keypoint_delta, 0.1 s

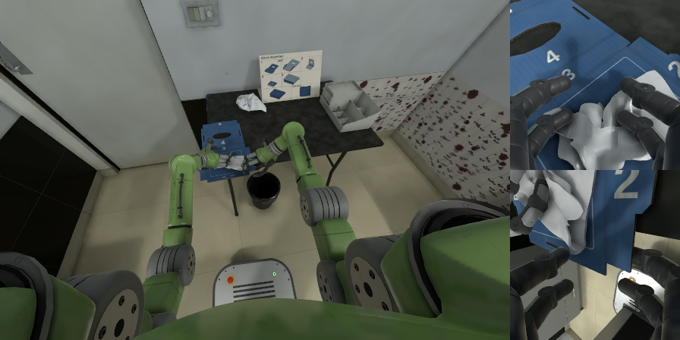R -24 649 435, -66 74 -15, 72 68 16, 48, tips 18 -31 146, 18 33 147, -18 31 146, -18 -31 147. L -153 639 518, 39 61 69, 86 1 -50, 46, tips 18 31 147, 18 -31 147, -18 -31 146, -18 32 146. Base. Head -7 56. Camera 1419, 0 83 56, 100 0 0

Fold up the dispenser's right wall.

R494487500509512502506502502t500500500i500498500m500500500 L501511499504503496496504501t500500500i500500500m500499500r500499500 B500500500 E501500
